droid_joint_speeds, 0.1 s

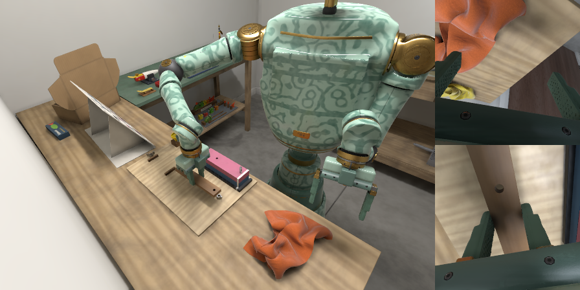R joints 74 55 -91 104 101 -91 2, 436 -282 69, 0 0 -100, -97 24 0, 35. L joints 15 -6 -15 129 59 -159 78, 419 156 143, 42 0 -91, 0 100 0, 110. Torso joints 404. Base. Camera 891 101 677, -66 -41 -62, -48 87 -7

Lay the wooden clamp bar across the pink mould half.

[0.20, 0.24, -0.07, 0.84, 0.14, -0.29, 0.79, 0.77, 0.00, 0.01, 0.00, -0.01, 0.00, 0.01, 0.00, 0.00, 0.000, 0.000, 0.000, 0.00]
